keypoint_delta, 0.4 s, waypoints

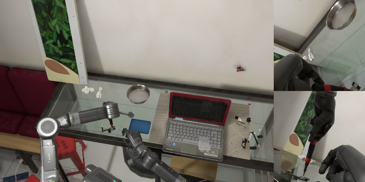R -140 1376 885, -62 57 53, -12 -74 66, 6, tips 17 32 106, 18 62 107, 7 44 75, -10 40 66, -21 39 60. L -210 1291 967, -31 95 3, -6 1 -100, 3, tips 15 -34 124, 17 -58 125, 6 -45 63, -11 -43 56, -22 -41 51. Camera 1422, -3 75 66, 100 5 0

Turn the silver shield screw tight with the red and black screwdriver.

R499500500502504497501497503t500500500i500500500m500500500r500499500l501500499 L494501524523499456498499440t502486496i502513495m500500500r501500501l500500501
